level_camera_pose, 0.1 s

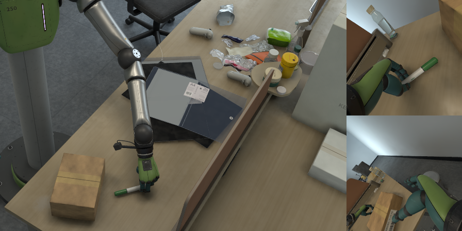R -445 1444 932, 93 32 15, 6 27 -96, 96, tips 15 -12 123, 21 106 124, 4 106 125, -13 107 122, -28 104 102. L 62 1632 1036, 0 100 0, -27 0 96, 12, tips 15 -32 125, 23 -60 126, 6 -58 125, -10 -43 56, -22 -42 51. Camera 1652, 8 75 65, 99 -11 0
R389861483593532515506527404096t500500500i500500500m500500500r500500500l500500500 L516908509500600500473500596012t500500500i500500500m500500500r500500500l500500500

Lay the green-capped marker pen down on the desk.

L516908509500600500473500596000t501483494i499507497m500509496r500501500
